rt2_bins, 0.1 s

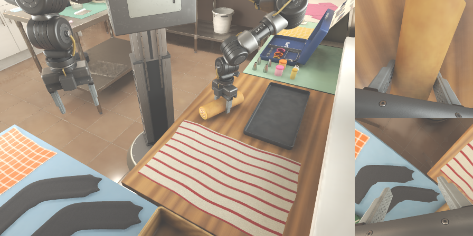R 492 -337 1082, 0 0 -100, -3 100 0, 82. L 368 209 826, 0 0 -100, 97 23 0, 62. Base. Camera 1096 -227 1482, -72 22 -65, 32 95 -4

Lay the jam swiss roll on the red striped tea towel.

0 131 130 125 128 128 138 158 134 123 137 128 128 128 118 128 128 128
